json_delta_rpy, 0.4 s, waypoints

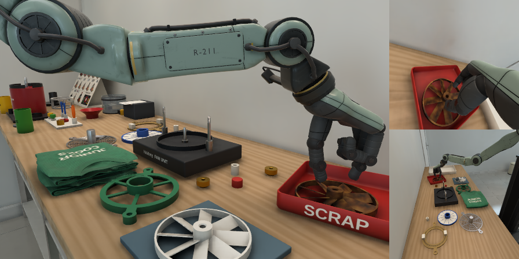R 618 -574 66, 3 0 -100, 69 -72 2, 26, tips 20 24 149, 20 86 150, 8 53 81, -13 49 73. Base. Camera 81 -676 269, 75 62 -24, 63 -77 -2

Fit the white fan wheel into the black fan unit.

{"arm": {"position": {"x": -46.3, "y": 22.8, "z": 42.2}, "rotation": {"roll": -0.3, "pitch": -0.1, "yaw": 7.5}, "grip": 0.21, "thumb": {"thumb_x": 0.0, "thumb_y": 1.8, "thumb_z": 0.0}, "index": {"index_x": -0.3, "index_y": -0.2, "index_z": 0.4}, "middle": {"middle_x": 0.0, "middle_y": 0.3, "middle_z": 6.4}, "ring": {"ring_x": 0.0, "ring_y": -0.9, "ring_z": 6.3}}, "base": {"forward": 0.1, "left": 0.0, "turn_left": 0.0}}
